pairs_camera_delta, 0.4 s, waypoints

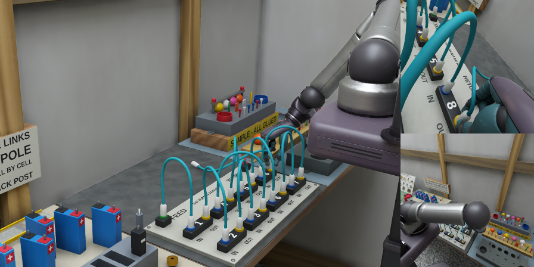R 222 87 1659, -9 98 19, -98 -6 -18, 4, tips 15 33 125, 16 59 127, 6 45 62, -10 44 55, -22 42 51. Base. Camera 714, 3 -94 -35

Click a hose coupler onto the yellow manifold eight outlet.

position x=+0 y=-2 z=+0 grip=-4 thumb thumb_x=+0 thumb_y=+9 thumb_z=-2 index index_x=+2 index_y=-12 index_z=-4 middle middle_x=+0 middle_y=+0 middle_z=+2 ring ring_x=+0 ring_y=-1 ring_z=+1 little little_x=+0 little_y=+0 little_z=+0 | base forward=+0 left=+0 turn_left=+0.0
